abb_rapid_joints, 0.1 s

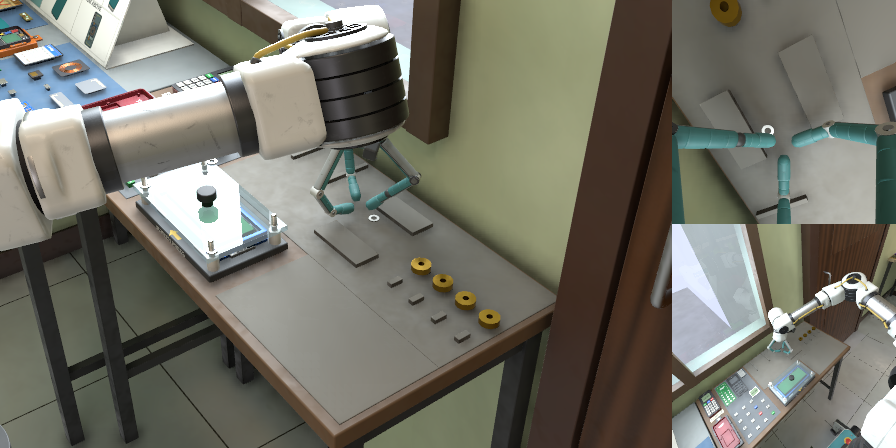R joints 107 19 -113 95 97 -69 -57, 633 -10 -3, 3 1 -100, -64 76 -1, 22, tips 0 -18 167, 15 8 167, -15 8 167. Torso joints 264. Base. Camera 42 -926 782, 42 69 -59, 86 -51 1
MoveAbsJ [106.7,19.2,-112.6,94.7,96.6,-69.4,-57.4], vmax, fine, tool0;
g_MoveTo 21.5;
Set_thumb [0.0,-17.6,167.0];
Set_index [14.5,8.4,167.3];
Set_middle [-14.8,8.5,167.4];
Set_torso [264.4];
Set_base [0.0,0.0,0.0];

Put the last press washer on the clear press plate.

MoveAbsJ [105.9,20.2,-113.0,92.9,96.2,-69.1,-55.7], vmax, fine, tool0;
g_MoveTo 20.9;
Set_index [14.7,8.4,167.2];
Set_middle [-14.8,8.4,167.5];
Set_base [0.1,0.1,0.0];
